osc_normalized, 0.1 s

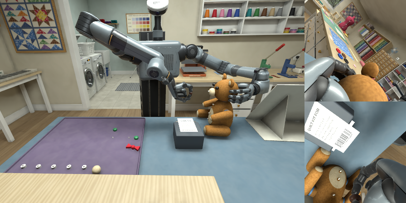R 451 60 199, 23 97 -11, -30 -4 -95, 2, tips 17 32 107, 25 57 109, 6 45 64, -14 42 57. L 502 228 215, -38 -92 -1, -92 38 2, 96, tips 17 18 120, 28 -94 125, 6 -99 126, -17 -93 121. Base. Camera 1067 -293 469, -88 22 -42, 24 97 -2

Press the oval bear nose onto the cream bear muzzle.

[0.008, 0.125, 0.012, 0.051, 0.031, -0.056, 1.00, 0.000, 0.000, 0.000, 0.000, 0.000, 0.000, 0.000, 0.000, 0.000, 0.000, 0.000, 0.000, 0.000, 0.000, 0.000, 0.000, 0.000, 0.000, -0.75, 0.000, 0.000, 0.000, 0.000, 0.000, 0.000, 0.000, 0.000, 0.000, 0.000, 0.000, 0.000, 0.000, 0.000, 0.000]
